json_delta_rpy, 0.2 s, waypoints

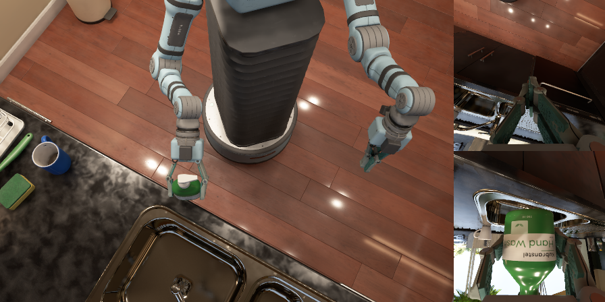R 528 -379 120, 82 -28 -50, 32 95 -1, 75. L 599 97 182, 25 -26 -93, 43 89 -13, 0. Camera 778 -322 1141, -31 8 -95, 28 96 -1

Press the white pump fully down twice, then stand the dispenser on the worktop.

{"right": {"position": {"x": 39.1, "y": 103.8, "z": 1.2}, "rotation": {"roll": 0.5, "pitch": -0.4, "yaw": 17.3}, "grip": 0.55}, "left": {"position": {"x": 13.3, "y": -60.4, "z": 32.4}, "rotation": {"roll": -5.4, "pitch": -10.1, "yaw": -12.4}}}
